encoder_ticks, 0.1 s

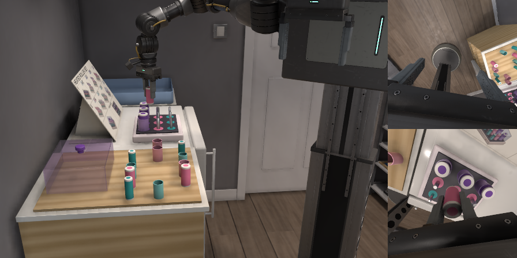R joints 74 121 -104 87 -63 10 70, 52 -761 181, 0 1 -100, -21 -98 -1, 30. L joints 146 -5 -125 97 -41 50 -163, 457 -7 480, 0 0 -100, 0 -100 0, 110. Torso joints 892. Base. Camera 1235 196 622, -79 -49 -37, -53 85 0
2891,3420,869,3041,1331,2157,2847,30,3705,1990,622,3151,1583,2621,193,110,892,0,0,2048

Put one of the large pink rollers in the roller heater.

2895,3448,823,2961,1355,2200,2750,0,3703,1989,622,3151,1583,2618,194,110,893,0,0,2048
